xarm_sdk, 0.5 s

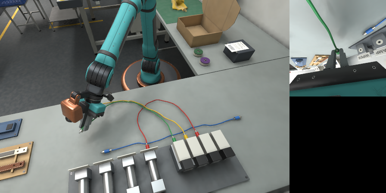R 784 -243 73, 58 -35 -73, 50 86 -1, 13. Camera 1035 35 625, -60 -6 -80, -7 100 -3
arm.set_servo_cartesian([784.2, -243.2, 72.7, -179.3, 42.9, 150.3])
arm.set_gripper_position(97)

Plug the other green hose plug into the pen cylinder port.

arm.set_servo_cartesian([804.5, -157.5, 74.0, -179.8, 42.8, 174.5])
arm.set_gripper_position(0)
